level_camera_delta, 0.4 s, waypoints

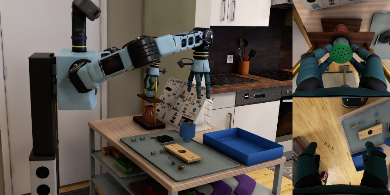R 217 296 1361, 0 100 0, -17 0 99, 112, tips 19 -66 131, 19 66 131, -19 66 131, -19 -66 131. L 37 447 2141, -14 99 -6, 42 1 -91, 41, tips 19 28 131, 19 -29 131, -19 -29 131, -19 28 131. Base. Camera 1509, 1 23 97, 100 -3 0

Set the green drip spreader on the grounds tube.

R499499500500500500500t500500500i500500500m500500500r500500500 L495504500506500486485t500488497i501521494m501521494r501482495 B500500500
